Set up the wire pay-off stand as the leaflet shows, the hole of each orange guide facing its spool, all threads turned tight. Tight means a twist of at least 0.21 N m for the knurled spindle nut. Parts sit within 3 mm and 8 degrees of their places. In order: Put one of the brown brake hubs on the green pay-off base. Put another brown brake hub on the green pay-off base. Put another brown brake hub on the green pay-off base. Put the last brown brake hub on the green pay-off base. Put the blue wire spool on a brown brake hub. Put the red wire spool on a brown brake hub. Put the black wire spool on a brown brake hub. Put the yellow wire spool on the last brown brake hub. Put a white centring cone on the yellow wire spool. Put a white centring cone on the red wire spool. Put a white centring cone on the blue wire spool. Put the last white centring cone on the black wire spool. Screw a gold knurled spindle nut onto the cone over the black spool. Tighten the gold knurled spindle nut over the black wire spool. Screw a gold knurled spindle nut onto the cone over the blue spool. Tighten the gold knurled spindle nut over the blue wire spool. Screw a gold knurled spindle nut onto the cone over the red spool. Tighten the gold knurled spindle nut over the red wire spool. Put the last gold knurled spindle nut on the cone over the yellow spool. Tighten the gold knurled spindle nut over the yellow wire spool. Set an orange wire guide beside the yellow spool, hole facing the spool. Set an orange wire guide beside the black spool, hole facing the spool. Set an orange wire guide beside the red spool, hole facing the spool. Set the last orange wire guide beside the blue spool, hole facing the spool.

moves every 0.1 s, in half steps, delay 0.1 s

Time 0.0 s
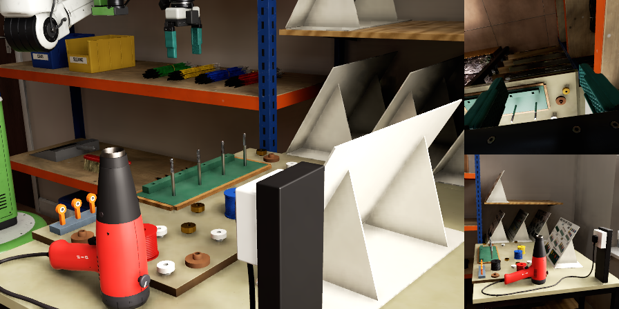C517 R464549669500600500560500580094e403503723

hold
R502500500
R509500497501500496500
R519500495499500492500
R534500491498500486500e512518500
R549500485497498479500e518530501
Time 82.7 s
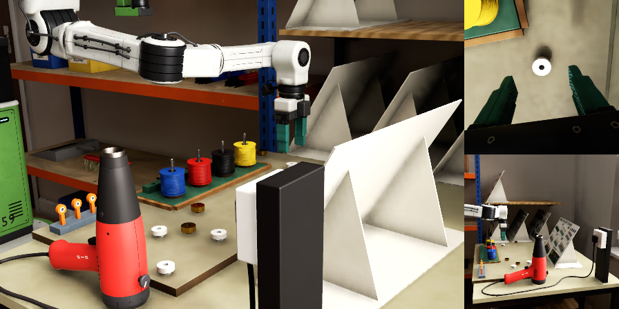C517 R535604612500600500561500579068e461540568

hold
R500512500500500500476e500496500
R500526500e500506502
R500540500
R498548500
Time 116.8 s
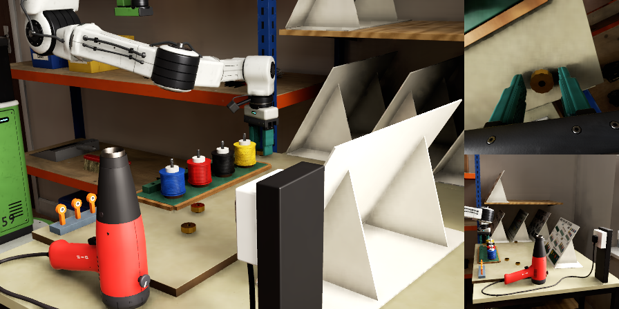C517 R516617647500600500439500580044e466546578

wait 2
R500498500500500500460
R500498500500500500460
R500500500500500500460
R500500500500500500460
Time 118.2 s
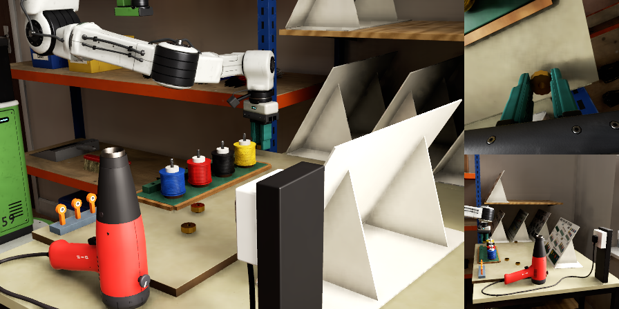C517 R516611646500600500432500574026e466544577

R491430482500416500500e495442477
R484432471500406500500e487446468
R478436460500404500500
R473446449498404500500
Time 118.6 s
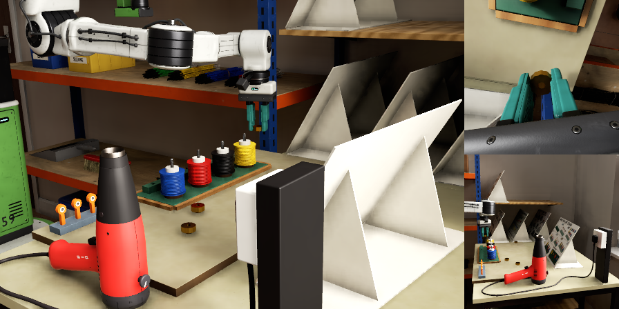C517 R514597642500600500402500521026e465533572

R470456443498406500500
R469472439500406502500e459474447
R467480434500404502500e453480446
R464490432500404500500e450490444
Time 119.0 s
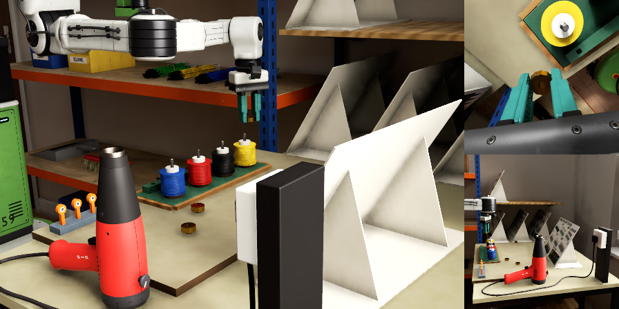C517 R508589629500600500411500454026e457527562

R464496432500404500500e445494447
R464498430500404500500e445494451
R464500430498404500500e442498453
R466500430500404500500e440498455
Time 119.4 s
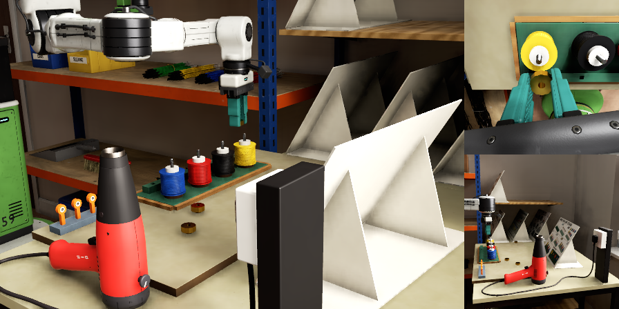C517 R500588615500600500462500408026e446525550

R465502434500404500500e440500457
R469504441500406500500e445500463
R473506451500408500500e452500472
R481508465500424500500e465498480
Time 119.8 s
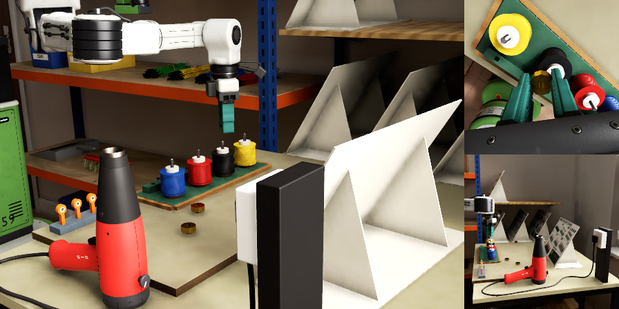C517 R493589602500600500529500404026e433525541

R487508476498444500500
R496504489498470500500
R498504498
hold
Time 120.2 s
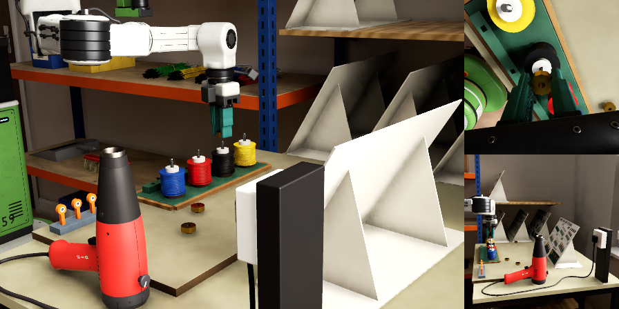C517 R491591597500600500560500420026e428525539

R500498500500500500500
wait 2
R498508500
R498516500
R498518500
R500518500
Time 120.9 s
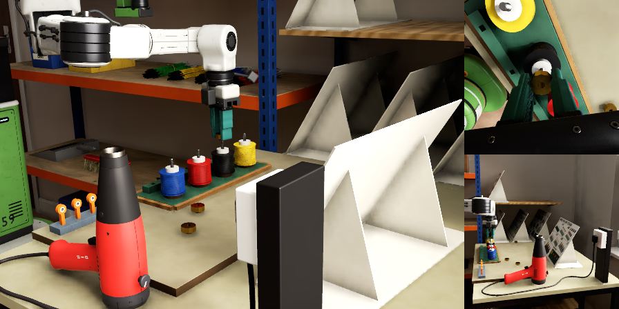C517 R491593597500600500560500420026e428526539

R500522500
R500520500
R500512500
R498504500
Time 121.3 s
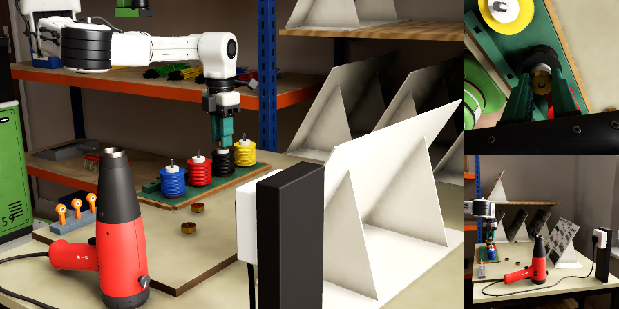C517 R491597597500600500560500420026e428529539

hold
hold
R498502500500546500500
R498502500500592500500e498510500
R498502500500614500500
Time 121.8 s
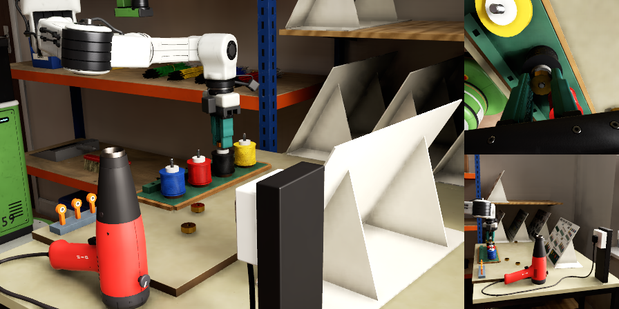C517 R491597597500600500550500414026e428530539

R498502500500618500500
R498502500500618500500e494516497
R498502500502618500500
R498502500500618500500
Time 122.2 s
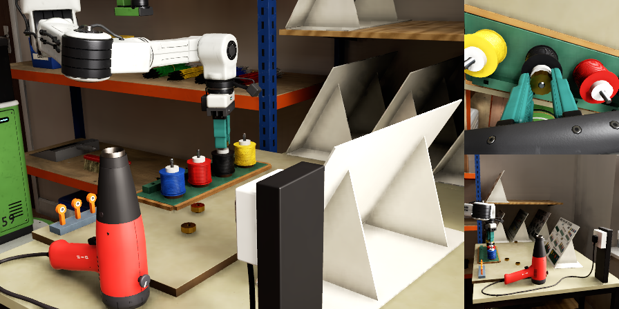C517 R491597597500600500470500405026e428533539

R498502500500618500500e496516499
R498502500502616500500
R498502500500616500500
R498502500500618500500e498518502
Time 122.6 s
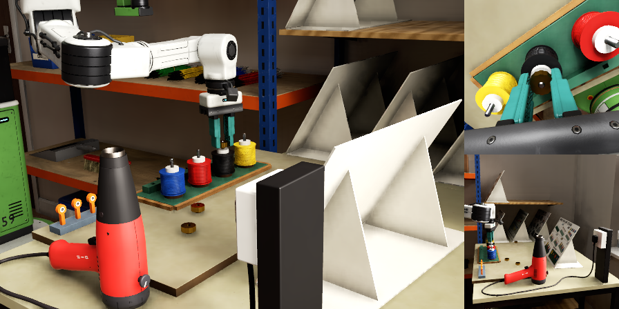C517 R491597597500600500409500459026e427536539

R498502500502618500500
R498502500502618500500
R498502500500618500500e498520502
R498502500500618500500
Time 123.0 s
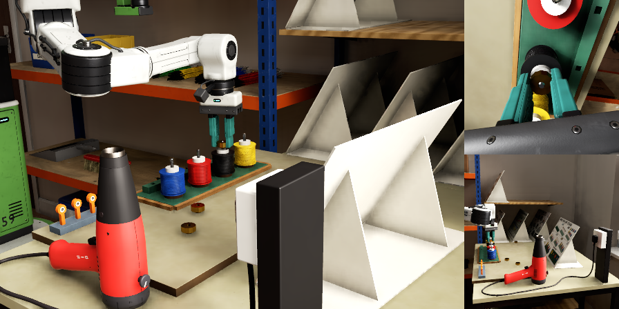C517 R491597597500600500409500541026e427541539

R500502500502616500500
R500502500502616500500e497520504
R500502500500618500500
R498502500500618500500
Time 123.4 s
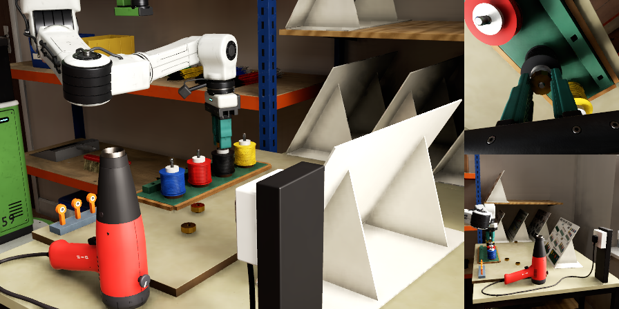C517 R491597597500600500470500595026e426545540

R498502500502618500500e497526506
R500502500502618500500e498496498
R500502500502616500500e501484496
R500502500502616500500
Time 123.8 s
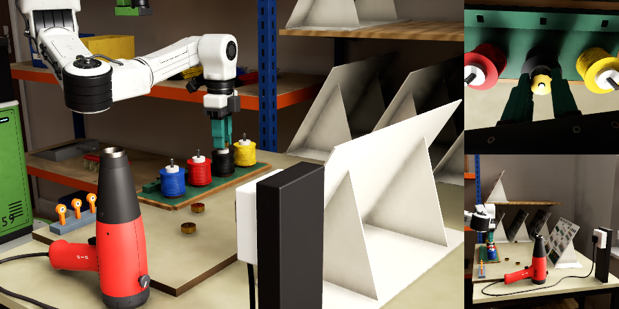C517 R491597597500600500552500586026e426547541

R498502500500618500500
R498502500500618500500e497524506
R498502500502608500500
R498502500500570500500
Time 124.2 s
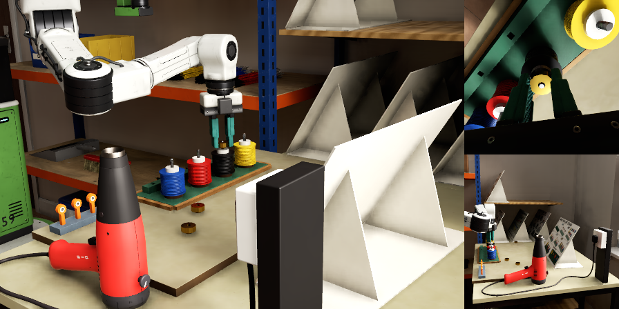C517 R491597597500600500598500518026e426550541

R498502500500528500500
hold
hold
R498502500500500500510
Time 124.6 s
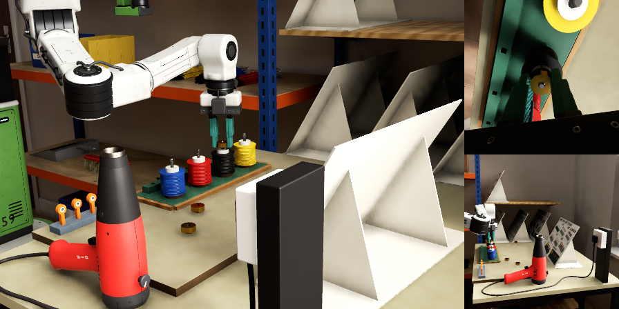C517 R491597597500600500599500487026e426552542

hold
hold
hold
hold
hold
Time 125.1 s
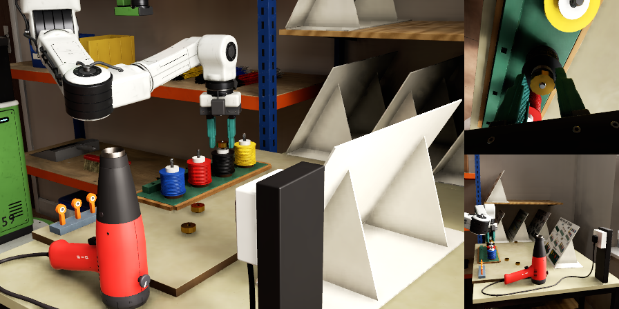C517 R490598597500600500599500487036e426552542

R500498500500492500500
R500498500500454500500e503484496
R500500500500410500500
R500500500500388500500
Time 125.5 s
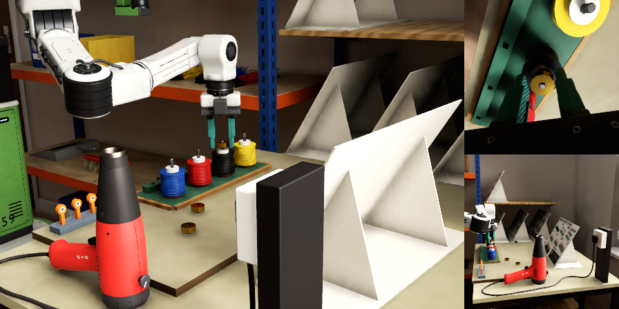C517 R491598597500600500600500510036e426551541

R500498500500384500500e501474494
R500498500500384500500
R500498500500384500500
R500500500500384500500e501476494
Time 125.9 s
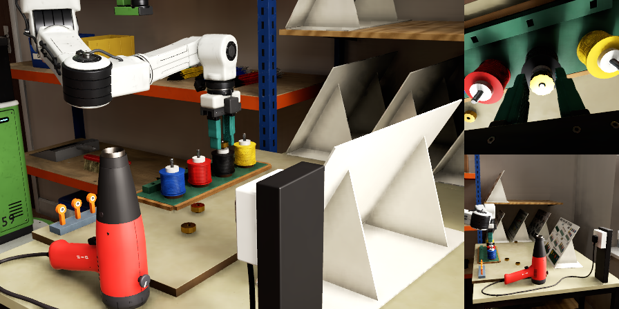C517 R491598597500600500559500581036e426546540

R500500500500384500500
R500500500500384500500
R500498500500384500500e502480498
R500498500500384500500
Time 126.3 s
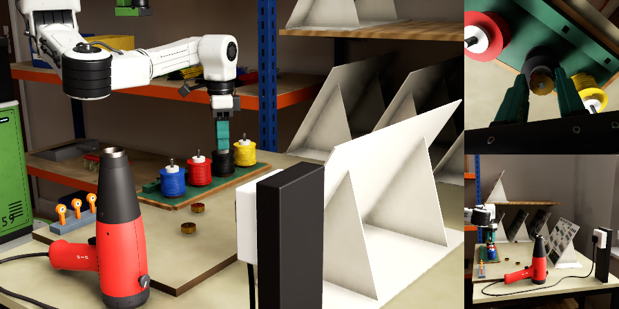C517 R491598597500600500479500598036e427542540

R500498500500384500500e504474499
R500500500500384500500
R500498500500384498500
R500500500500384498500e500480498
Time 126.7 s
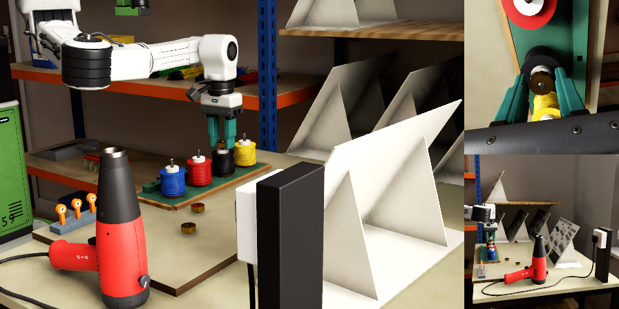C517 R491598597500600500413500549036e427537539

R498500500498384500500
R498498502498384500500
R500498500500384500500
R500500500500384500500e502486500
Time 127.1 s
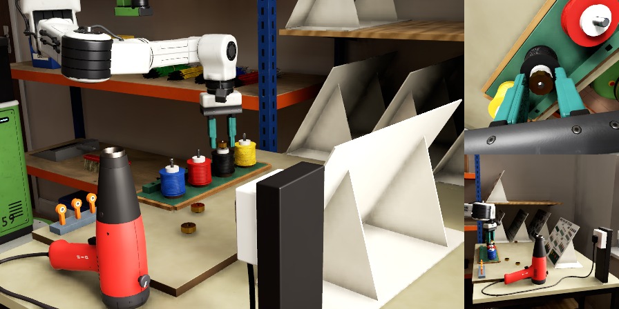C517 R491597597500600500406500467036e427533539

R500500500500384500500
R500498500500384500500
R500498500500384500500e502484500
R500498500500384500500
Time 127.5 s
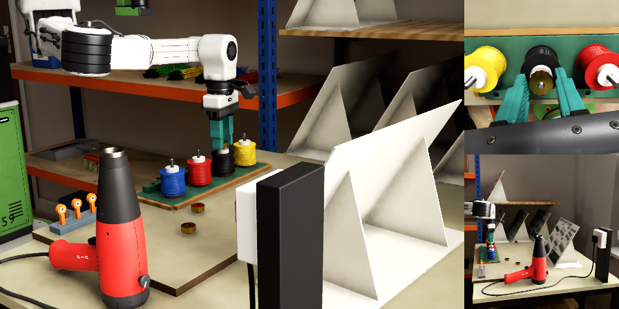C517 R491597597500600500462500407036e428531539

R500500500500384500500
R500500500500384500500e502482500
R500498500500392500500
R498498500500432500500
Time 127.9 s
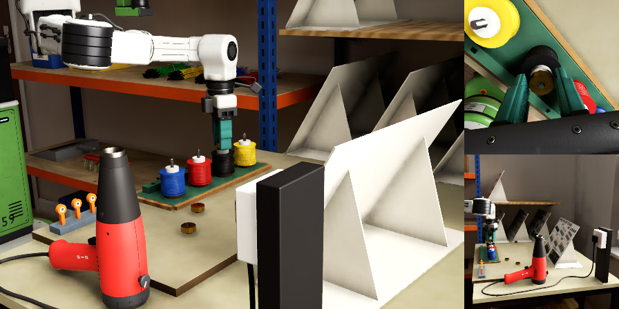C517 R491597597500600500544500410036e428527539

R498500500500474500500
hold
hold
R500498500500500500464
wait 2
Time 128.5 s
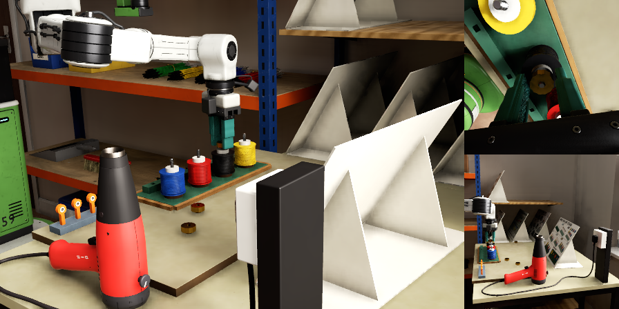C517 R491597597500600500562500421036e428526539

R500500500
hold
hold
R500500500500508500500
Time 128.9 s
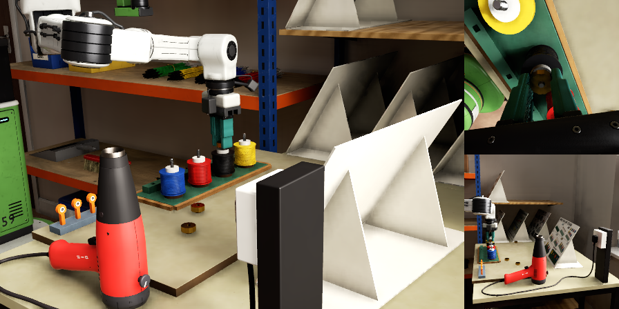C517 R491597597500600500561500421026e428526539

R500500500500548500500
R500500500500590500500
R500500500500612500500e500508500
R500500500500616500500
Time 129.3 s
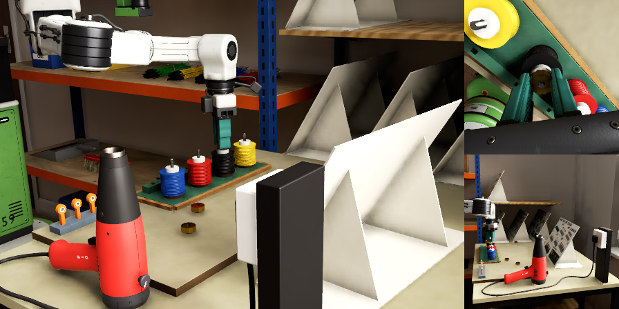C517 R491597597500600500523500403026e428528539

R500500500500616500500
R500500500500616500500
R500500500500616500500e498512500
R500500500500616500500
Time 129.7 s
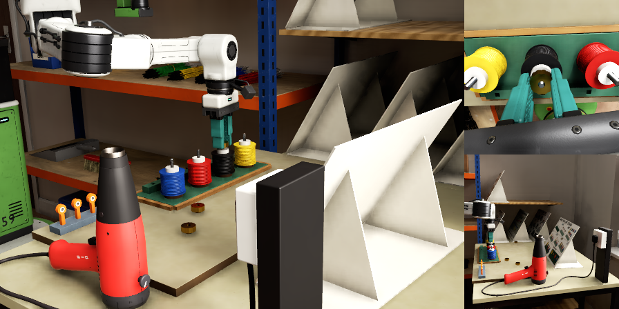C517 R491597597500600500442500419026e428531539

R500500498500616500500
R500500498500616500500e498512500
R500500498500616500500
R500500498500616500500
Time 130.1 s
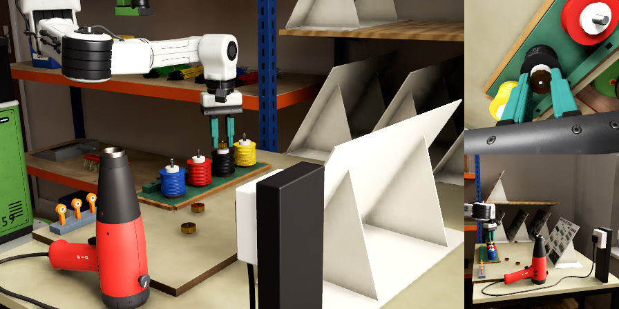C517 R491597597500600500401500489026e428533539

R498500498500618500500
R498500498500618500500e494518499
R498500498500616500500
R498500500500616500500e496514499
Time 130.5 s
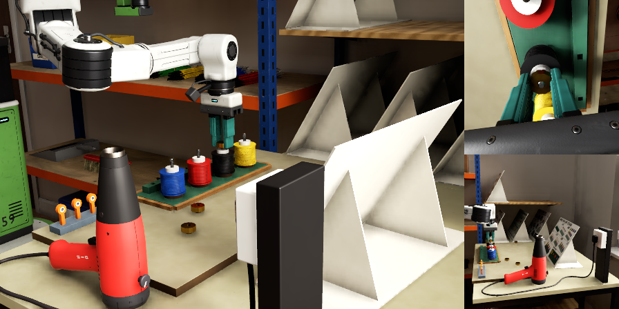C517 R491597597500600500426500568026e427537539

R498500500500616500500
R498500500500616500500
R498500500500616500500e496520501
R498500500500616500500
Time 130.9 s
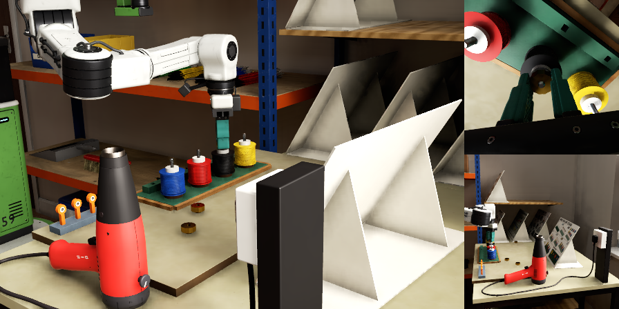C517 R491597597500600500502500600026e427541540

R498500500500616500500e496518501
R498500500500616500500
R498500500500616500500
R498500500502616500500e499522506
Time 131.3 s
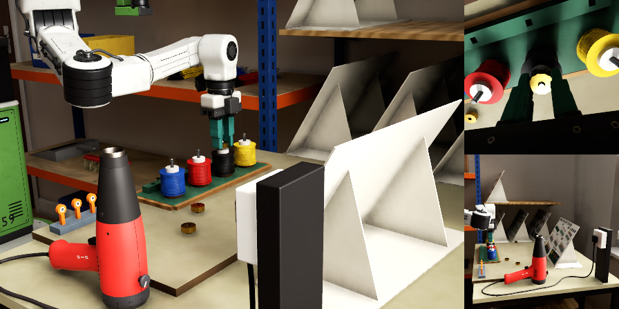C517 R491598597500600500576500565026e426545540

R498500500502616500500
R498500500500608500500
R498500500500570500500
hold
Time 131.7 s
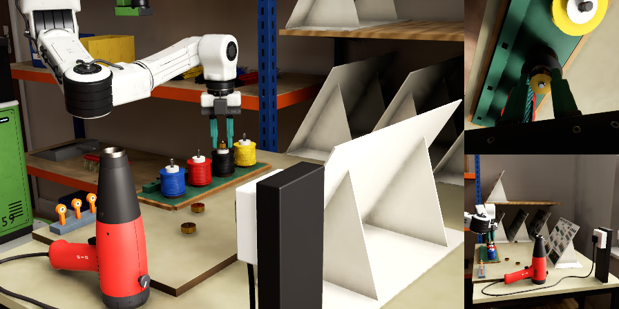C517 R491598597500600500600500492026e426551542

hold
hold
R500500500500500500510
hold
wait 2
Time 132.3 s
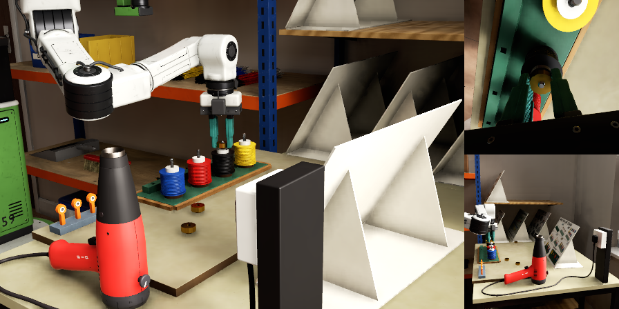C517 R491598597500600500599500487027e426552542

hold
hold
R500500502500474500500e501488496
R500500502500428500500
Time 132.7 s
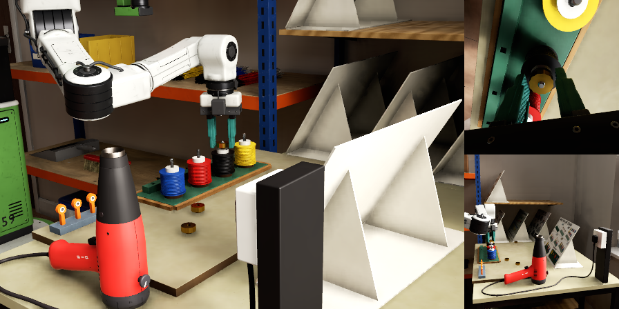C517 R491598597500600500599500489036e426552542

R498498500500394500500
R500498500500384500500e501476494
R500500500500382500500
R500500500500382500500e501474494
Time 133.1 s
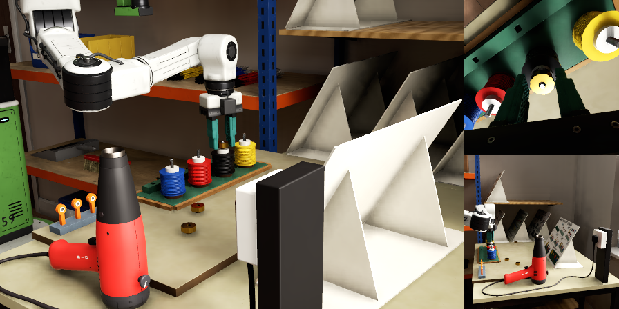C517 R491598597500600500581500559036e426548541

R498500500500382500500
R500498500500384500500e501474494
R500498500500384500500
R500498500500382500500
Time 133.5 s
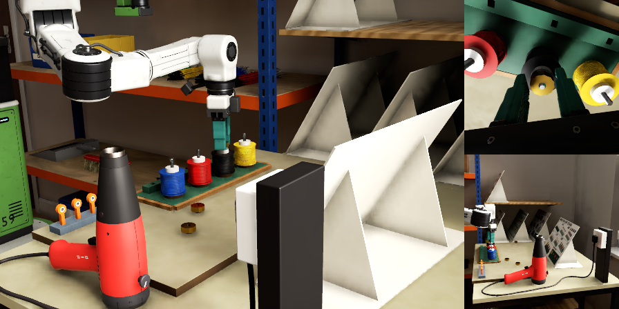C517 R491598597500600500509500600036e426543540

R500500502500382500500e501476496
R500500502500382500500
R500498500500382500500
R500500500500382500500
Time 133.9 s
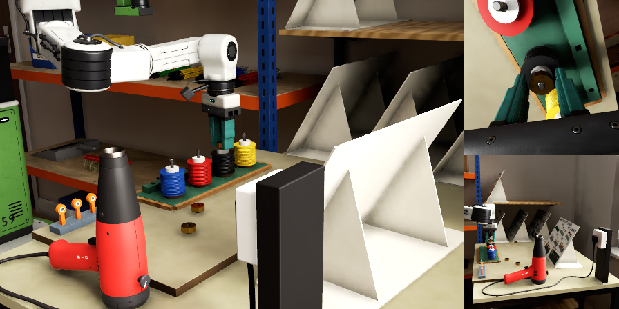C517 R491598597500600500430500571036e427538539

R500500500500382498500e500480498
R500500500500382498500
R498498500500384500500
R500498500498384500500e504484501
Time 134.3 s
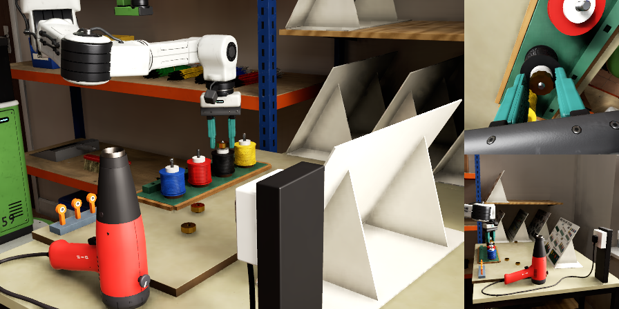C517 R491598597500600500400500494036e427534539

R500498500500382500500
R500500500500382500500e502482500
R500500500500382500500
R500498500500382498500
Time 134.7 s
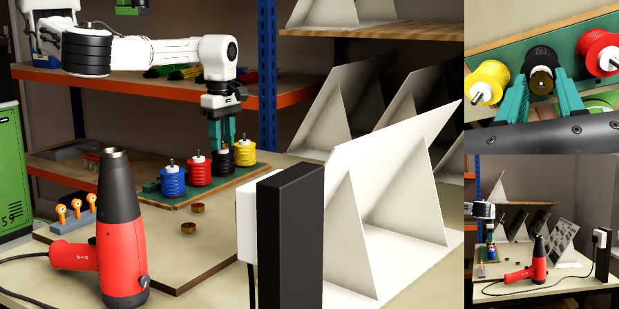C517 R491598597500600500439500421036e428531539

R500500500500408500500
R498500500500454500500
hold
hold
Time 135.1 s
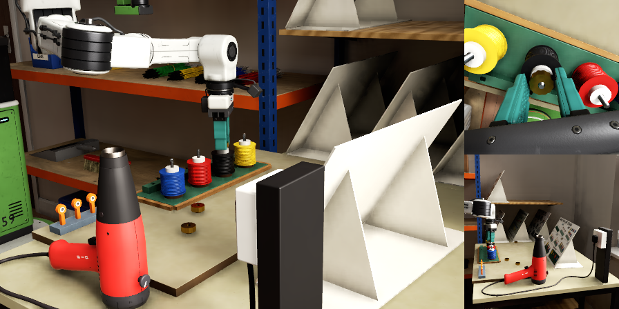C517 R491598597500600500488500401036e428530539

R500498500
R500498500500500500464
hold
hold
hold
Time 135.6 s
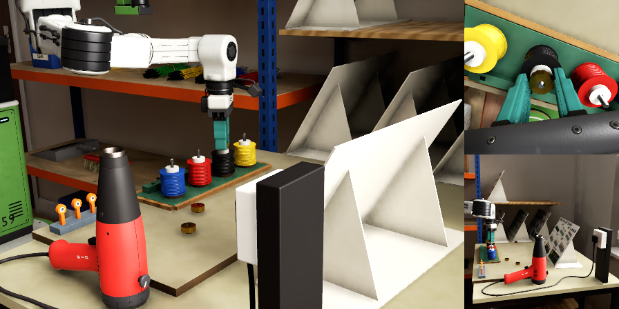C517 R491598597500600500487500401029e428530539

hold
hold
R500500500500508500500
R500500500500548500500e500500500
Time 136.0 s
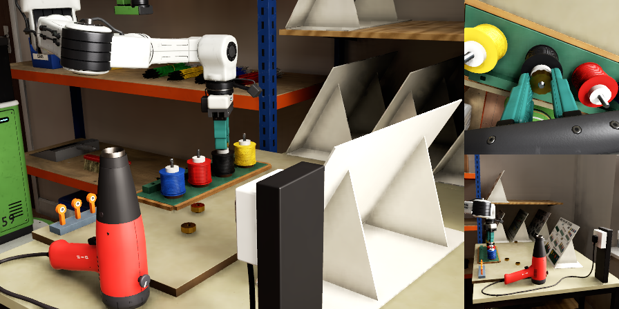C517 R491598597500600500487500401026e428530539

R500500500500590500500
R500500500500612500500e500508500
R500500498500618500500
R500500498500618500500
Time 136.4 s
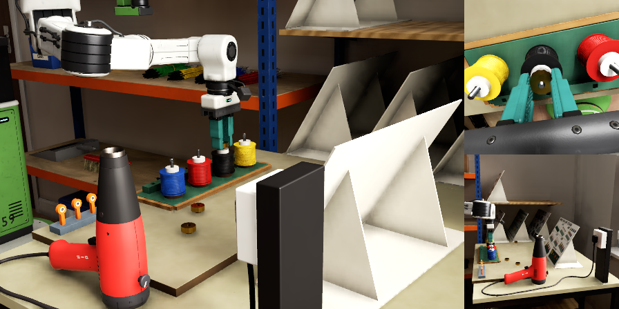C517 R491598597500600500430500429026e428531539

R500500498500618500500
R500500498500618500500e500514502
R500500498500618500500
R498500498500618500500
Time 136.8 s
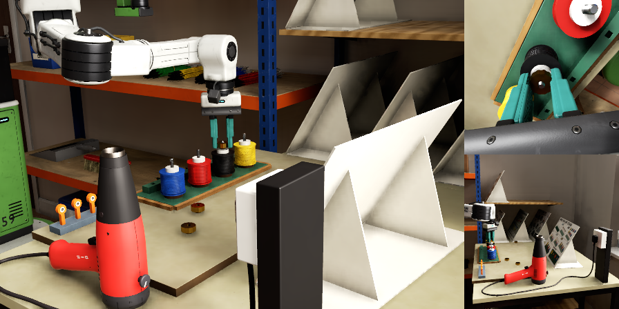C517 R491598597500600500400500506026e427534539

R498500498500618500500e496514499
R498500498500618500500
R498500498500618500500
R498500498500618500500e498518502
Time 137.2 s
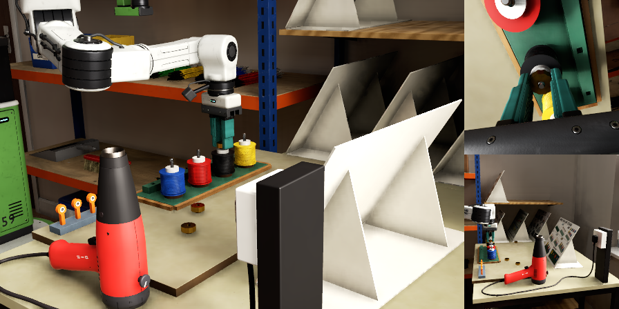C517 R491598597500600500439500580026e427538539

R498500500502618500500
R498500500502618500500
R498500500502618500500e496518501
R498500500502618500500
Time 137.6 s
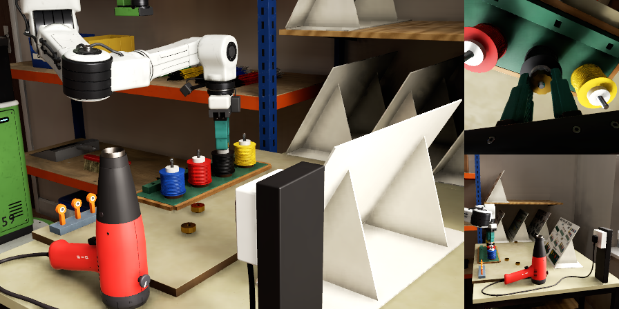C517 R491598597500600500521500598026e427542540

R498500500502618500500
R498500500502616500500
R498500500502616500500e495522503
R498500500502618500500
